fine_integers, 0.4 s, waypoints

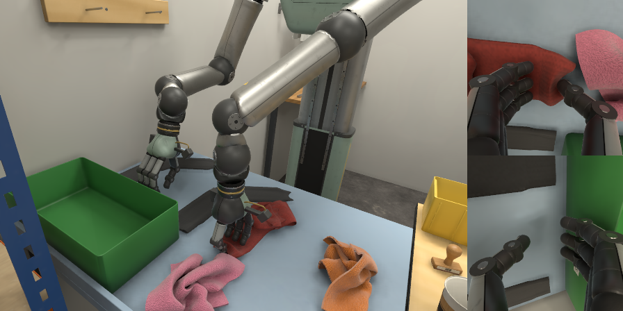R 533 -253 74, 28 0 -96, 96 0 28, 40, tips 0 -29 145, 23 28 146, 0 28 146, -23 28 146. L 549 -3 18, -4 1 -100, 100 -3 -4, 31, tips 0 25 145, 23 -23 147, 0 -23 146, -23 -23 146. Base. Camera 995 271 506, -76 -47 -44, -55 83 5
53263,-25254,7381,20732,20638,2960,3967,0,-2938,14487,2303,2795,14632,0,2798,14630,-2303,2792,14643,54913,-292,1838,-22335,-21663,333,3051,0,2487,14461,2303,-2335,14654,0,-2335,14636,-2303,-2342,14649,0,0,0

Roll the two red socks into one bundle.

53291,-25277,7346,20730,20637,2961,4021,0,-2980,14495,2303,2826,14612,0,2830,14611,-2303,2824,14623,54612,-244,1603,-22323,-21643,364,561,0,845,13937,2303,-1383,14447,0,-1508,14447,-2303,-1399,14441,8,3,1
